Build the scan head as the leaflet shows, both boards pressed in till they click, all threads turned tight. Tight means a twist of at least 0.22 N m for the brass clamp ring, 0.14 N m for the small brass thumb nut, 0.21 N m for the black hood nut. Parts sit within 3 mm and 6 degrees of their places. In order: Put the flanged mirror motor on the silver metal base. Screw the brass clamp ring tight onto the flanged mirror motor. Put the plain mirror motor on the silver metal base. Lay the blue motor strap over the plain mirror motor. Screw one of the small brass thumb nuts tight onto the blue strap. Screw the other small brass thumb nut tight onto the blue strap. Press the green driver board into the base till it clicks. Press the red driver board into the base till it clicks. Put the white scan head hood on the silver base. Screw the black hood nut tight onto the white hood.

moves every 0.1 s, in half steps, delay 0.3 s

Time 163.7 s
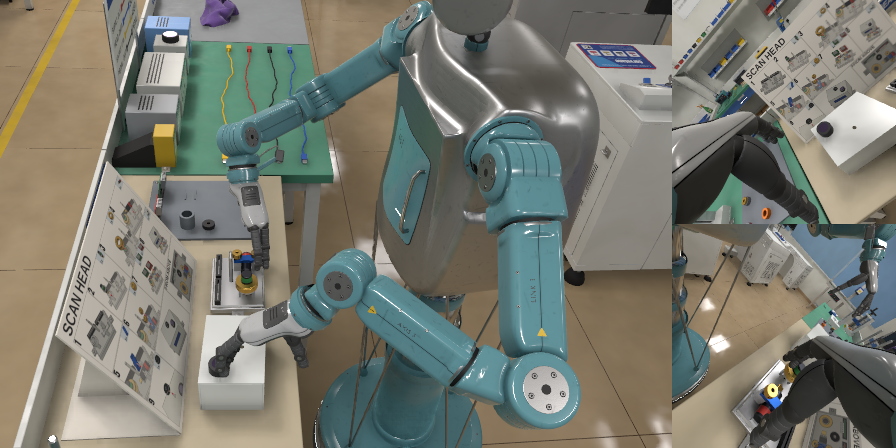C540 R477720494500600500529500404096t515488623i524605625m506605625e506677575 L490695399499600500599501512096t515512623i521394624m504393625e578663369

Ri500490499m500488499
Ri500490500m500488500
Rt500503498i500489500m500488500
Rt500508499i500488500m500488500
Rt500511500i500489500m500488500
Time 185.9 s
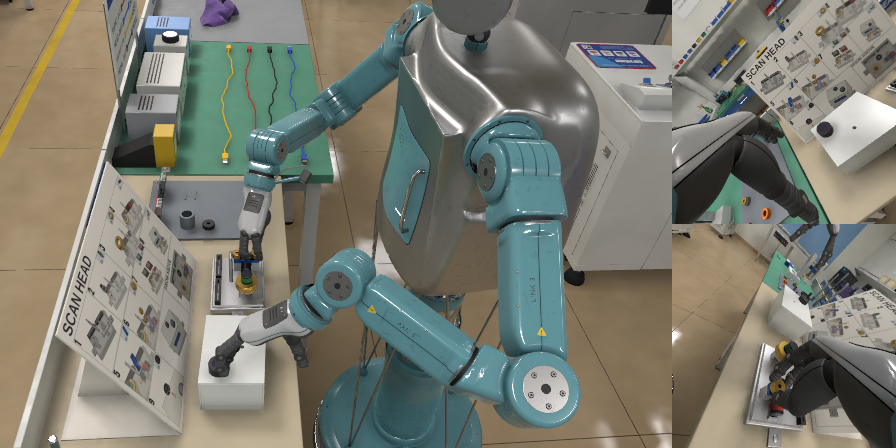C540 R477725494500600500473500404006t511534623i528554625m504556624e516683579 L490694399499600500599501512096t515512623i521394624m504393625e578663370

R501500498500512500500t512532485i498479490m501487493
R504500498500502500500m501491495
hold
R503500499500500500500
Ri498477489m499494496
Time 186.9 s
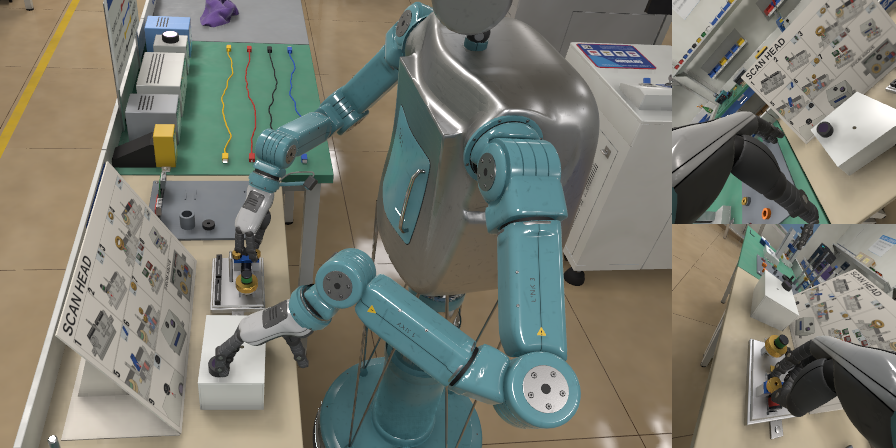C540 R475725494499600500452499412003t512535623i527559626m506547620e521685579 L490695399499600500599501512096t515512623i521394624m504393625e578663370

Rt500499500i502500500m500501501
Ri502501499m500503500
Rt501499499i501502499m500504500
R505500496t501499500i500502500m500504501
Rt502494500i499507500m500513503
Rt503493501i497506500m501518505
Rt504493501i497504500m501519505
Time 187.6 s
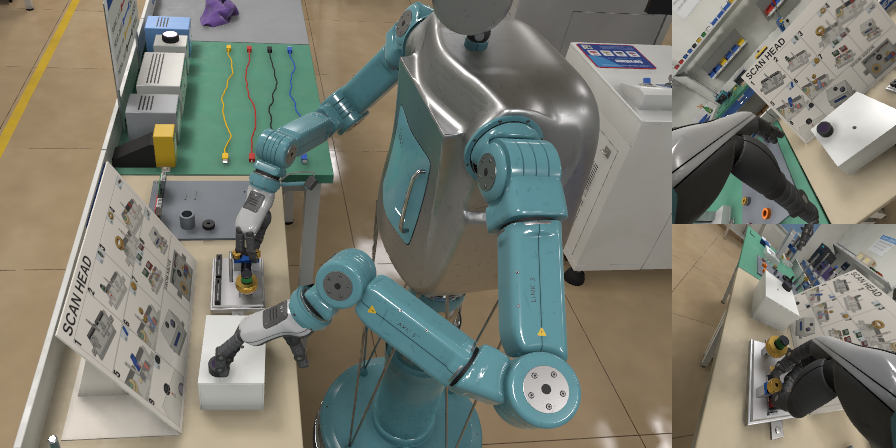C540 R476725494499600500453500412008t511532623i528561626m506548619e520685578 L490695399499600500599501512096t515512623i521394624m504393625e578663370

Rt502498501i498500500m501509503
Rt501501501i499499500m500501501
Rt500503500
R502496501t500502500i499500500
R503484499
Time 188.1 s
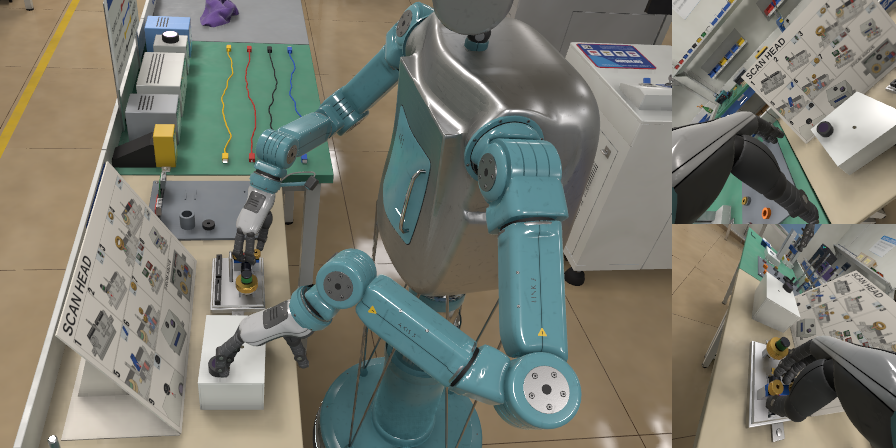C540 R476725493500600500453500412027t515525624i525567626m507568625e520686578 L490695399499600500599501512096t515512623i521394624m504393625e578663369

R505468499501498498500
R504452498
R501444498500500500500
R500452500
R500466500
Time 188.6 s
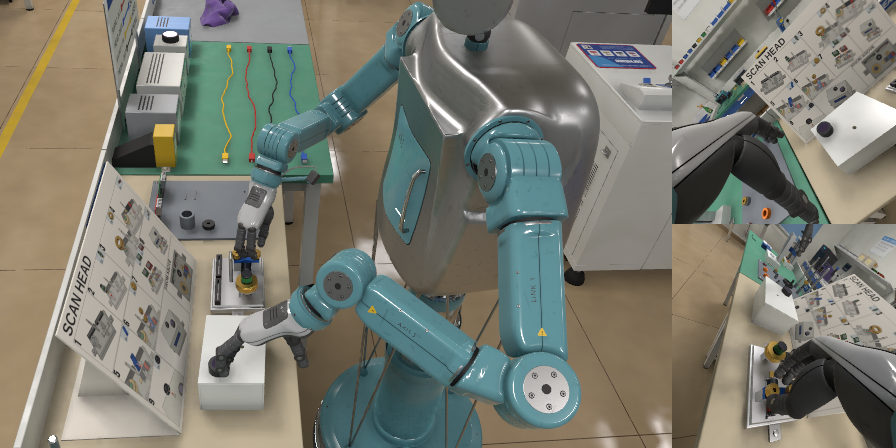C540 R477718493500600500454500411025t515527624i524567626m506567625e518684578 L490695399499600500599501512096t515512623i521394624m504393625e578663370

R500484500
R500494500
hold
hold
R500502500500472500500t500498500i500502500m500502500
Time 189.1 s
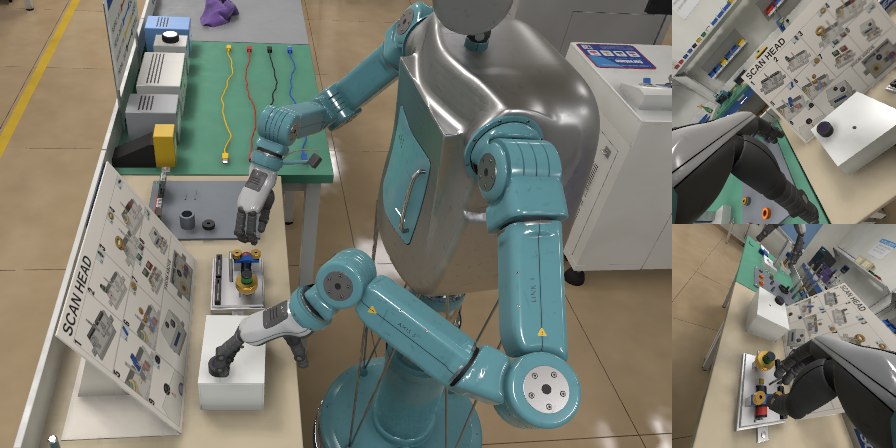C540 R477711493500600500454500411025t515527624i524567626m506567625e516683578 L490695399499600500599501512096t515512623i521394624m504393625e578663370

R500502500500442500500
R499500502500432500500t500498500m500502500
R500500500500430500500
R500500500500430500500
R501504498500436500500
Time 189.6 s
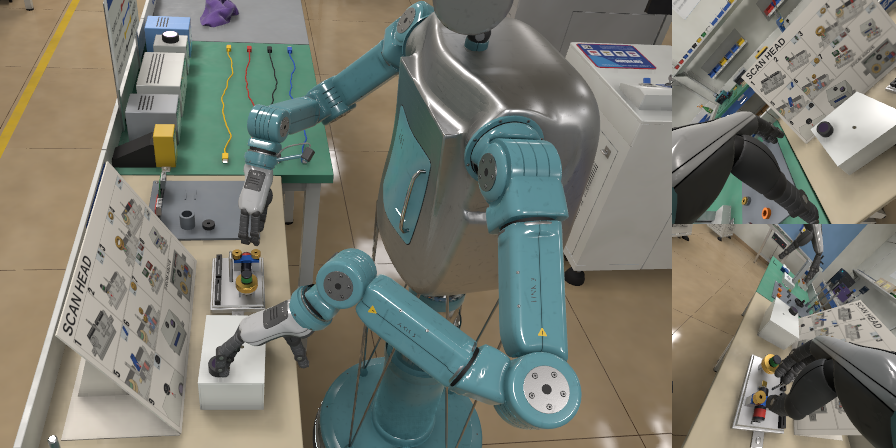C540 R477711493500600500485500401028t515525624i524568626m506569625e510678579 L490695399499600500599501512096t515512623i521394624m504393625e578663370

R500526500500460500500
R502552501500484500500
R502564501
R500560500
R500538500
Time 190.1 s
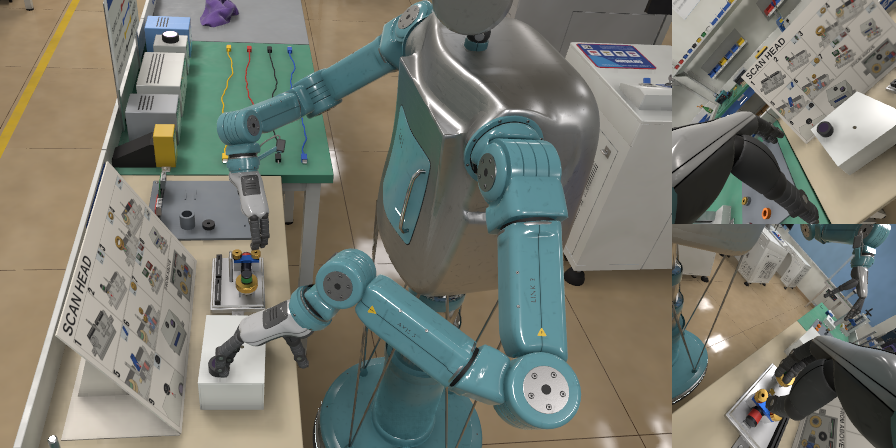C540 R477717493500600500528500404029t515525624i524568626m506569625e505675575 L490695399499600500599501512096t515512623i521394624m504393625e578663370

R500514500
hold
hold
hold
R501500503t500505500i500494500m500495500
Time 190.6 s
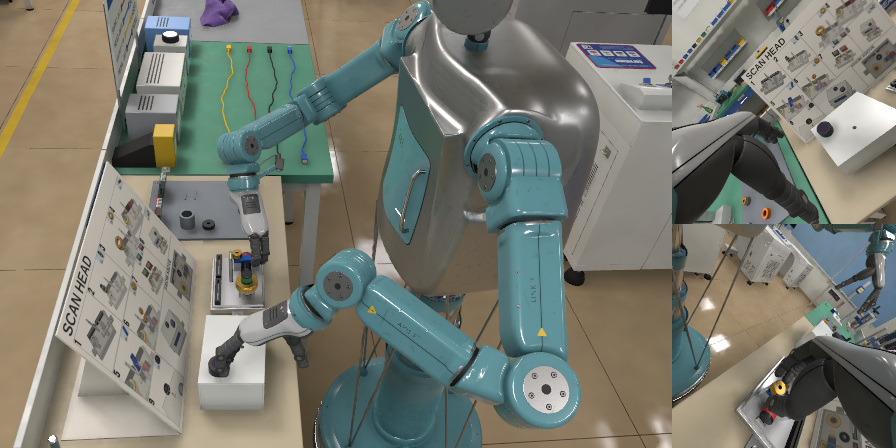C540 R477725493500600500529500404029t515525624i524568626m506569625e507678574 L490694399499600500599501512096t515512623i521394624m504393625e578663370

R502500504
R502500504t500505500i500493500m500495500
Rt500504500i500493500m500495500
Rt500504500i500493500m500495500
Rt500504500i500493499m500499500
Rt500505498i499496498m500497498
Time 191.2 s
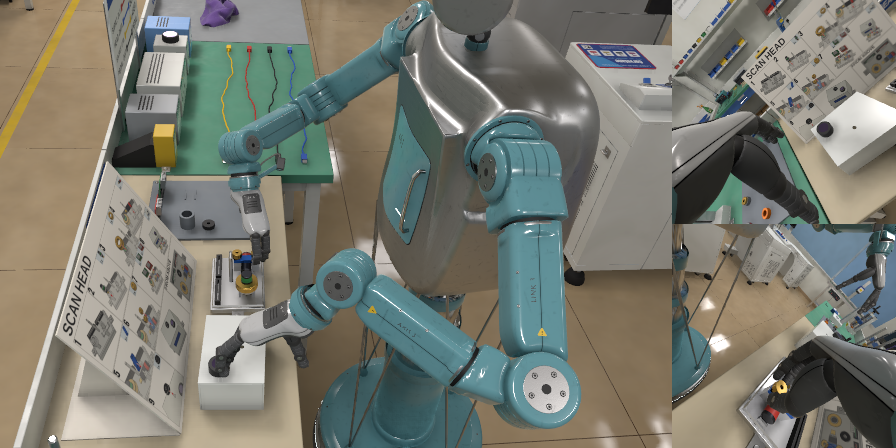C540 R478725494500600500528500404016t515530624i524560626m506563626e507678575 L490695399499600500599501512096t515512623i521394624m504393625e578663370

Rt502518493i498491496m499490495
Rt503524490i497489495m499487494
R500498500500502500500
R498498499500518500500t501523491i497488495m500487494
R498498499500534500500t500521492i498489496m500487495
